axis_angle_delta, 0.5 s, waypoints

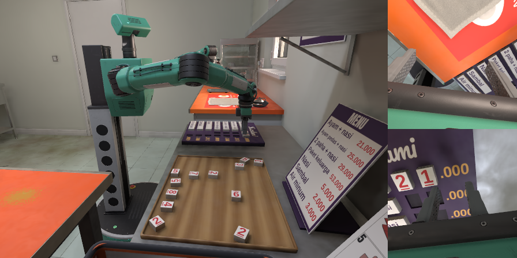R 647 -233 71, 0 0 -100, -13 -99 0, 40. L 520 242 254, 0 -1 -100, 56 -83 0, 110. Base. Camera 376 -1246 424, 2 95 -32, 100 -2 -2

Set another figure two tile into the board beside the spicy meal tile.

right position: -10.1 -17.4 0.1; rotation: 0.00 -0.05 -1.00 3.2
left position: 0.0 -0.1 0.0; rotation: 0.98 -0.18 -0.01 0.1
base: 0.0 0.0 0.0
